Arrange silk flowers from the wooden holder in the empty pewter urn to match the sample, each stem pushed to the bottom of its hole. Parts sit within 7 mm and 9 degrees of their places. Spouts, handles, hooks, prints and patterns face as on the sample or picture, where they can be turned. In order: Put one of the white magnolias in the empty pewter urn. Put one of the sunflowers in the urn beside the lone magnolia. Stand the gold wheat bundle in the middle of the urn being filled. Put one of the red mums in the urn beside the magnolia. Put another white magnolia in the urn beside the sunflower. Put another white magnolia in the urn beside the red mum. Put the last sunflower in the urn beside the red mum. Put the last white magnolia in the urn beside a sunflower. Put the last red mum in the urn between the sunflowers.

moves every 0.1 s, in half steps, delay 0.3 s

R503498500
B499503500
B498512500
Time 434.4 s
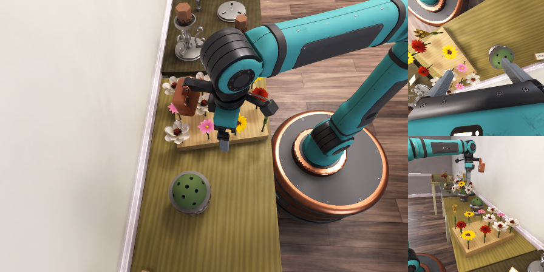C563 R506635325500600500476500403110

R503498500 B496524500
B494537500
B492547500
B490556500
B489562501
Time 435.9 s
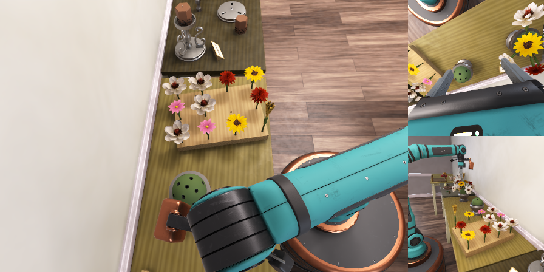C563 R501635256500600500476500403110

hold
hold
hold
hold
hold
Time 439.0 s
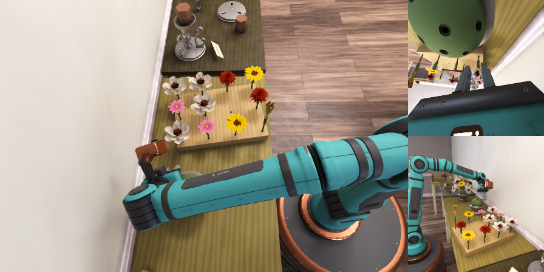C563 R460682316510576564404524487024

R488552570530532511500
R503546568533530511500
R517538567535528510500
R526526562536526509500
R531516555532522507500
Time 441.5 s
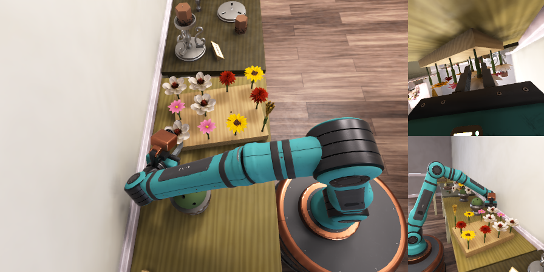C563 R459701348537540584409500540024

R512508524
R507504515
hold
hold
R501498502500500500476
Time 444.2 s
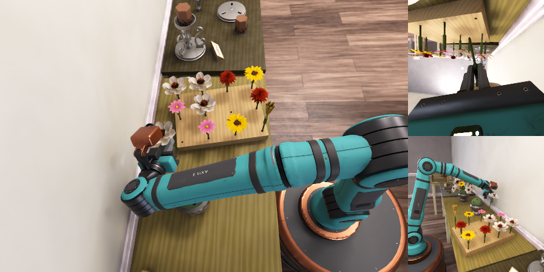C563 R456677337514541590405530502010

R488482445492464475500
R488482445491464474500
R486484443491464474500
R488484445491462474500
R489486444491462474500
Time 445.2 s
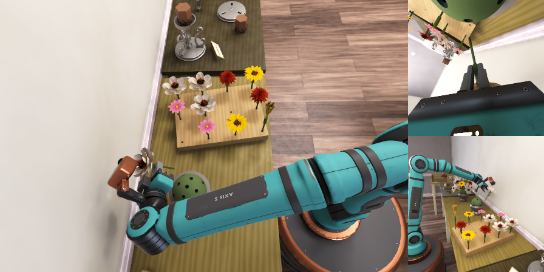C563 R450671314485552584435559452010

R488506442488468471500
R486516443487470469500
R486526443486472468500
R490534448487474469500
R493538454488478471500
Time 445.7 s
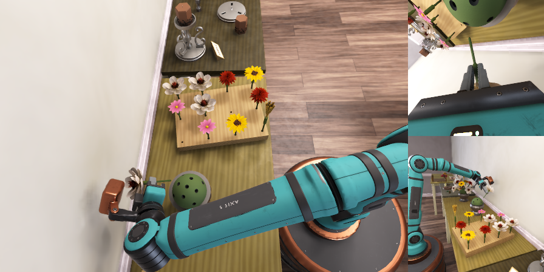C563 R446671299476564573467566432010

R497532466491484476500
R499522477494490484500
R501512489495496491500
R502506496498498494500
R502502499
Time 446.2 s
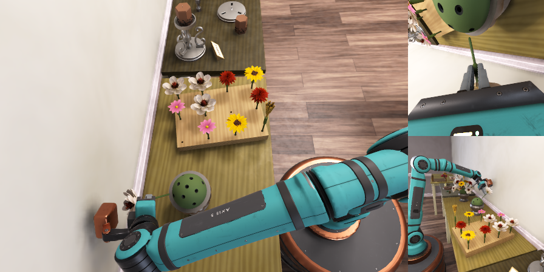C563 R444678290479574564492564424010

hold
hold
hold
hold
hold
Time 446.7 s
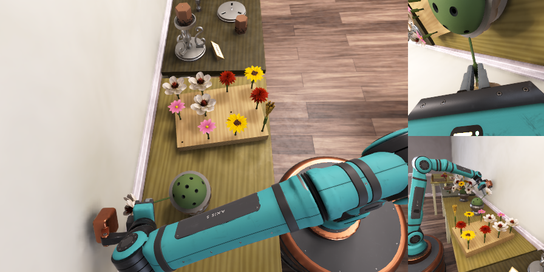C563 R443680288482576563497563423010

R502496506
R503494510
R507496512
R512500508
R518506509
R522508508
R526510512
R527510511
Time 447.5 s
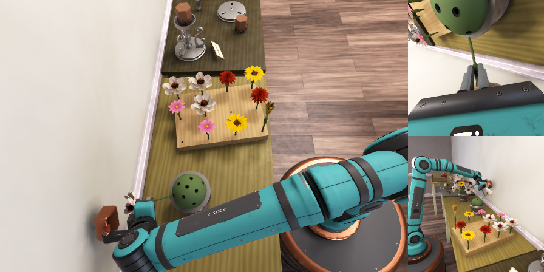C563 R444680289482576563497563423010

R527512514
R527512514
R529512512499500498500
R529512512
R522508510
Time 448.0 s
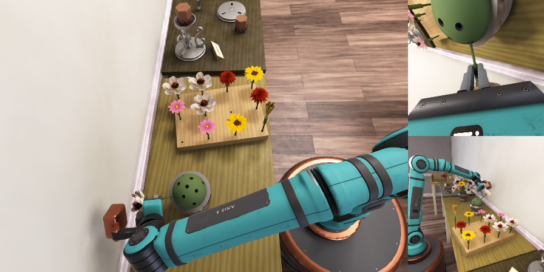C563 R449683291481576562497563423010

R514504507
hold
hold
hold
R503502503500502500514
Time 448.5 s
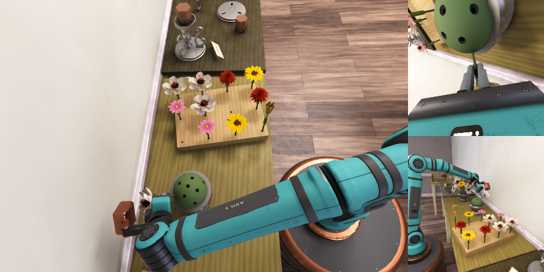C563 R453685293482576562498563422010

hold
hold
hold
R505490496
R505478488
R513460478498500501500
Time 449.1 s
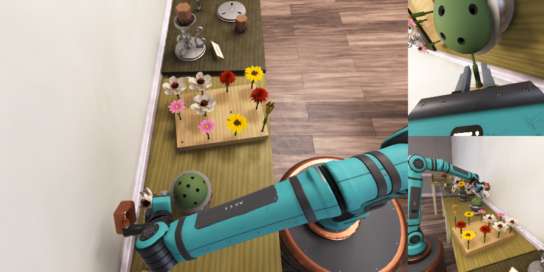C563 R454685293482576563497563422024

R523446475497500503500
R539440493495498507500
R556446523493498511500
R573456559490500513500
R582466585487500516500
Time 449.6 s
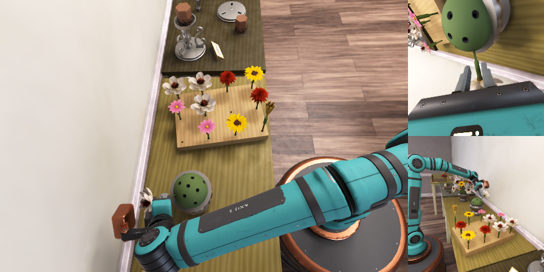C563 R457678289481577562496562422024

R586474600486500517500
R587480607487500519500
R586486608487500519500
R584488609487500519500
R583490611487500519500
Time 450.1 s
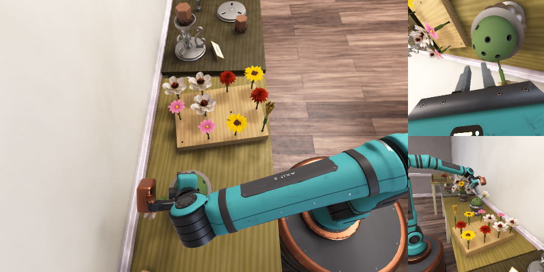C563 R473671306472579555490554417024

R583490611489500517500
R581490609489500517500
R583490608489500517500
R583492608487500519500
R582492606489500517500
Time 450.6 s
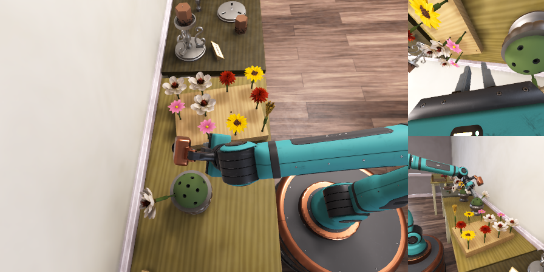C563 R489669328462579548484545412024

R579492603490500519500
R575494599490500516500
R571494594490500516500
R570496590492500515500
R569498588492500515500
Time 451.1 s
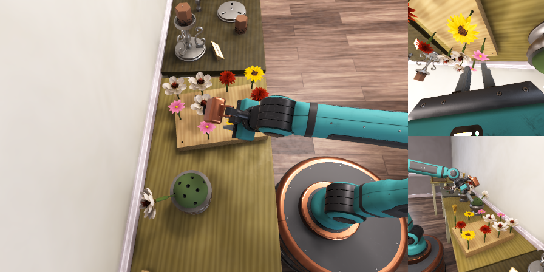C563 R507668351451577540479534408024

R571500587492500515500
R571504584492500515500
R574508582492500515500
R575516580492500515500
R578522578493500516500
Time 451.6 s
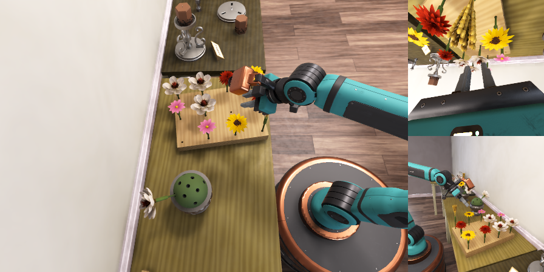C563 R522668370442574534476524406024

R580532579493500516500
R581538578494498518500
R577550582493498519500
R568566584492498522500
R550580584491498523500
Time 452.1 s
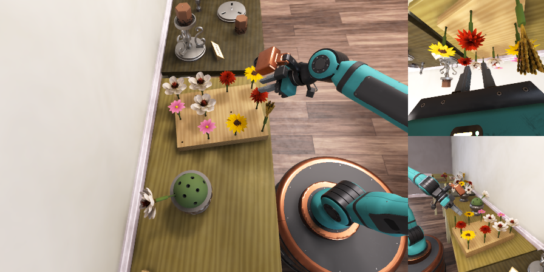C563 R539672387433568529474516405024

R520590580492498525500
R491584573492498525500
R465570561494498524500
R455548549497498521500
R459528532499498514500
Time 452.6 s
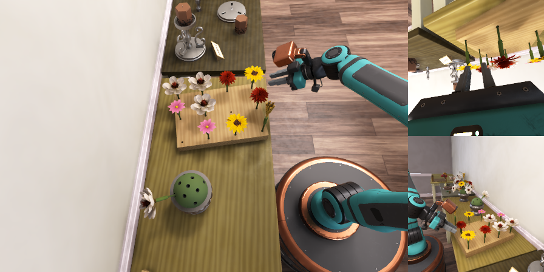C563 R549688405421556524474505404024

R470512517499498508500
R482502507
R491500502
R496500501501500502500
hold
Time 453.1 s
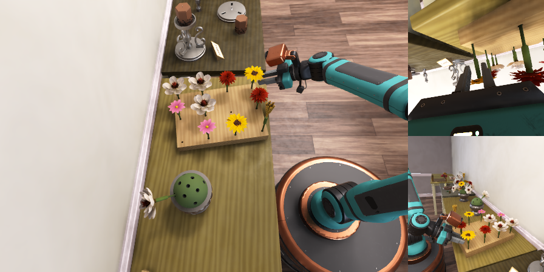C563 R541697414414547521476500403024

hold
R502496499
hold
hold
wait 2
R502498496
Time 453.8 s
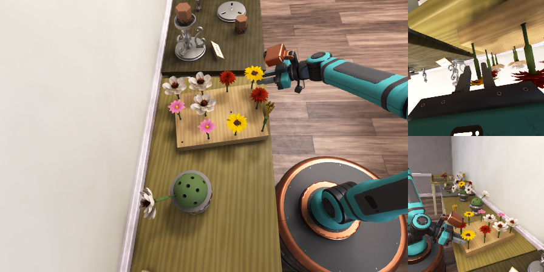C563 R540697414414546522476500403024

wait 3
R490504501
R479510502
R470514504
R470514504
R476508502
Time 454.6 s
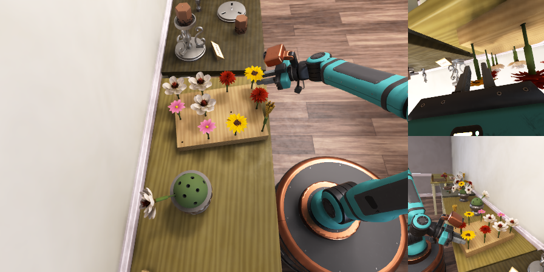C563 R539698414414546522476500403024

R486506502
hold
hold
hold
R502496499500500500476
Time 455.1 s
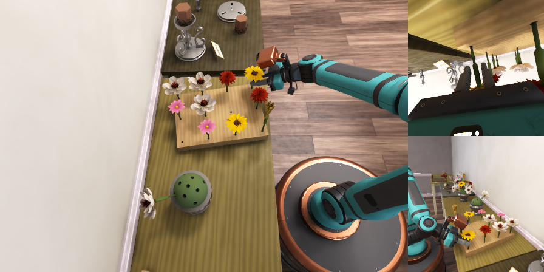C563 R534701415414546522476500403024

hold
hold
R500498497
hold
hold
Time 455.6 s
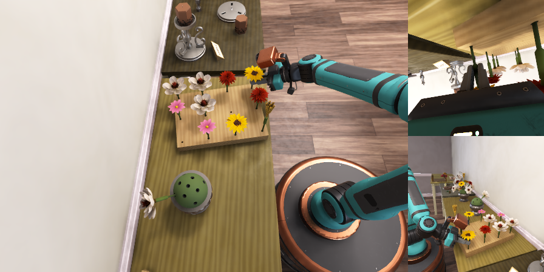C563 R534701415414547522476500403010

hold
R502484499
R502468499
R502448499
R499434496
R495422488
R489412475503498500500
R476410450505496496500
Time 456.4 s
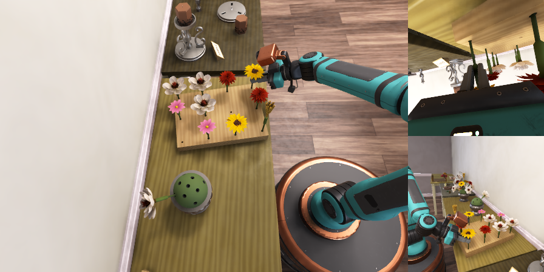C563 R534695415414547522476500403011

R463414424508494494500
R450424403509492489500
R445434392511490491500
R446442386511490491500
R448448382509490489500
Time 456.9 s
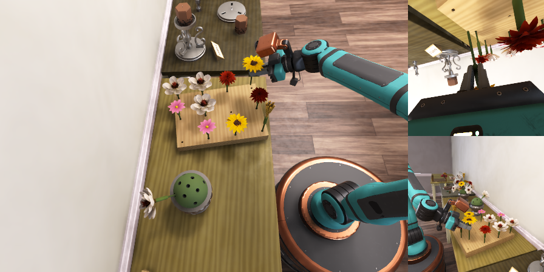C563 R530679408415548521477502403010

R449454381511490488500
R450460378511490488500
R448466376512490490500
R447470375512490493500
R445474376512490493500
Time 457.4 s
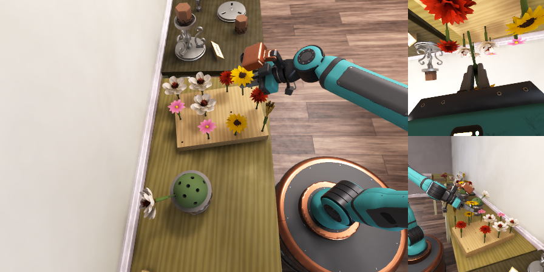C563 R518667384418554520484512402010

R444478375512490493500
R443482376512490493500
R440484376513488494500
R438486377512488495500
R435486377512488495500
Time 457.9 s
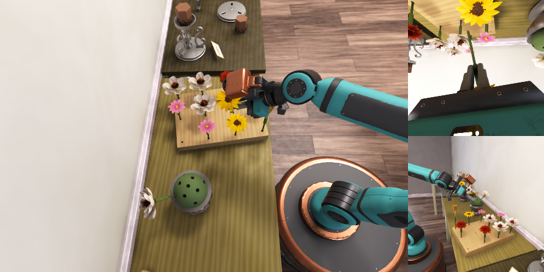C563 R506661358421558520492522403010

R435488377512488495500
R435490377513488494500
R435492377513488494500
R434494378512490493500
R434498378512490493500
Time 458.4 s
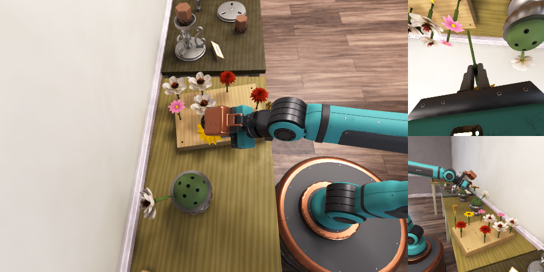C563 R492658332422559520500532405010

R434500378513490494500
R435508379512488495500
R438514382510488494500
R444524396509490495500
R451528413507492496500
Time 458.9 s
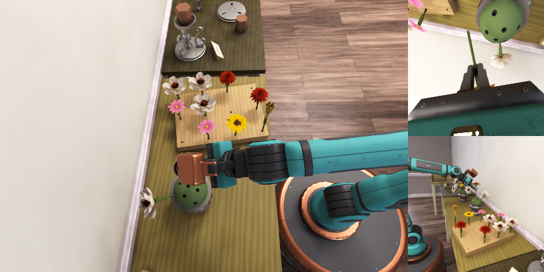C563 R476657303424561520510542410010

R466528437506494498500
R478520458
R489512478
R494504490500498500500
R499500496
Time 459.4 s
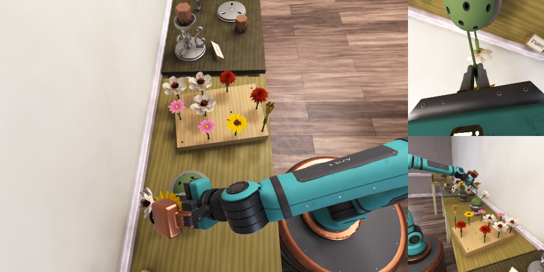C563 R465662283425563519517547414010

R500500497
hold
hold
hold
hold
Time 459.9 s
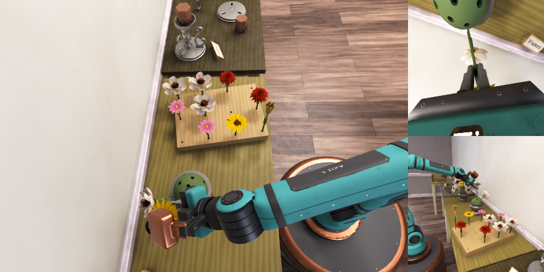C563 R463664281424563519518547414010

hold
hold
R503496503
hold
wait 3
R504500507493500501500
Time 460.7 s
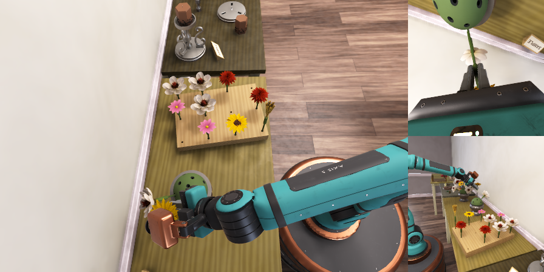C563 R463664281424563519518547414010

R506504513490500503500
R507510518490500503500
R509516516
R509522516
R509526516
R509526516
R507530518503500497500
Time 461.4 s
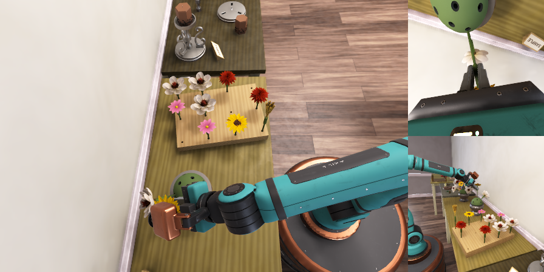C563 R464666284424563515517543411010

R507534518
R507532518505502496500
R506524513
R505516509
hold
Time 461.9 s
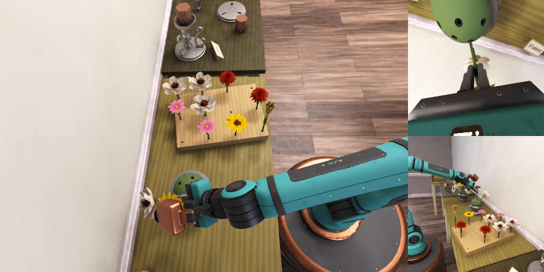C563 R466671287424563516518544412010

hold
R503506503
R501502502499500498514
hold
hold
hold
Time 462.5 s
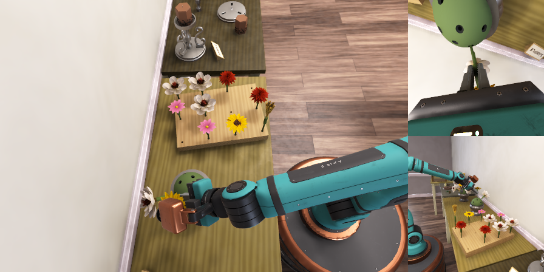C563 R466673288424562517518545413010

R506494500
R513486497
R526476497
R547464497498500501500
R569460505496500501500
